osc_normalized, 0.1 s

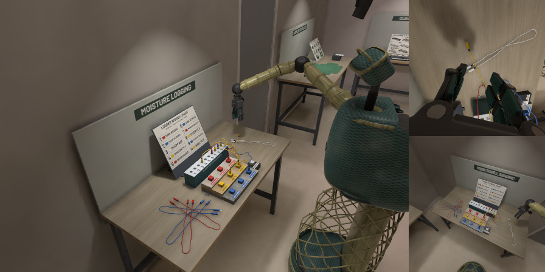R 839 -354 207, -7 9 -99, -83 55 11, 52. Base. Camera 300 1427 1166, 37 -77 -52, -91 -40 -5

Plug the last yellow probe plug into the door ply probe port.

[0.004, -0.020, -0.036, -0.133, 0.035, 0.098, 0.08, 0.000, 0.000, 0.000]
